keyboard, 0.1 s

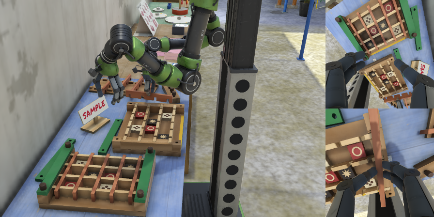R -63 778 1639, 1 100 7, 23 -7 97, 6, tips 0 -12 143, 12 11 146, -12 11 146. L -192 564 1151, -3 100 -2, -79 -1 62, 59, tips 0 39 146, 12 -38 147, -12 -38 147. Base. Camera 914, 0 47 88, 100 -1 0

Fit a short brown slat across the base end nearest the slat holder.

R> d4 f7 s5 q1 x6
